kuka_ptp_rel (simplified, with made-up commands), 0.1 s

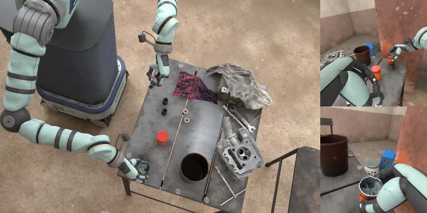R joints 4 58 6 98 52 -46 89, 537 -495 48, 49 41 -77, 64 -77 0, 32, tips 13 16 104, 18 60 105, 3 61 105. L joints 80 10 -51 84 79 -69 69, 470 -223 185, -36 -44 -82, -77 64 -1, 0, tips 16 -31 90, 17 -44 92, 5 -38 54. Torso joints 153. Camera 589 -713 1198, -6 38 -92, 95 30 6

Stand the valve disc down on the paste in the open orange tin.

R: PTP_REL {A1 -0.10, A2 0.31, A3 0.28, A4 0.48, A5 0.31, A6 -0.52, A7 0.38}
R: GRIP(16.9)
L: GRIP(0.1)
